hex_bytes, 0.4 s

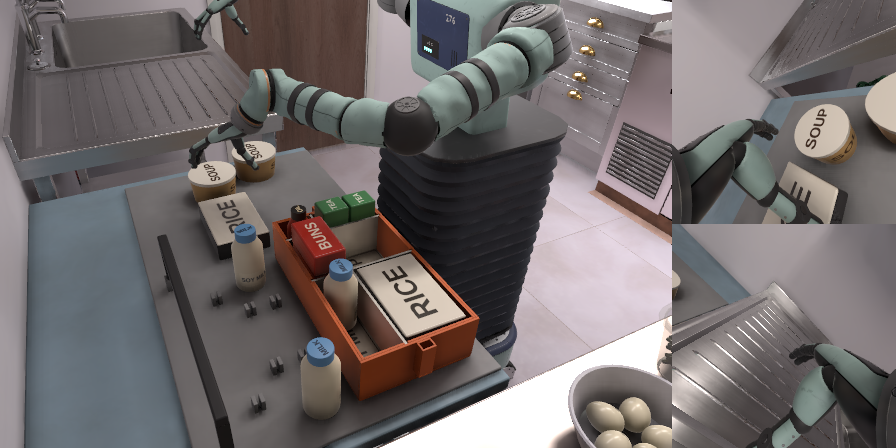R -295 400 1388, 0 100 -1, -94 0 -34, 81, tips 13 -22 96, 18 101 97, 3 101 98. L -224 533 935, -3 100 1, 100 3 -6, 81, tips 13 21 97, 18 -101 97, 3 -102 97. Base. Camera 649, 0 59 81, 100 0 0

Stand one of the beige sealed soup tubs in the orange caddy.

800800800800800800000800800800800800800800800800A855DF90981F801958000800800800800800800800800800800800800
